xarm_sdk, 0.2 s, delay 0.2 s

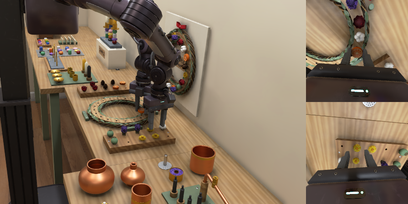R 390 -292 87, 0 0 -100, -98 -18 0, 42. L 398 -105 65, 0 0 -100, 70 -71 0, 31. Base. Camera -73 -1307 664, 37 84 -40, 93 -37 7
right.set_servo_cartesian([390.4, -291.9, 86.8, -179.9, 0.2, -79.4])
right.set_gripper_position(327)
left.set_servo_cartesian([398.2, -104.8, 64.8, -180.0, 0.0, 44.8])
left.set_gripper_position(242)
base.move(0.0, 0.0, 0.0)

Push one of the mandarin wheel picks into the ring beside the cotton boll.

right.set_servo_cartesian([390.4, -292.0, 86.7, -179.9, 0.2, -79.4])
left.set_servo_cartesian([398.3, -104.9, 54.3, -180.0, 0.0, 41.4])
left.set_gripper_position(2)
base.move(-0.1, 0.1, 0.0)
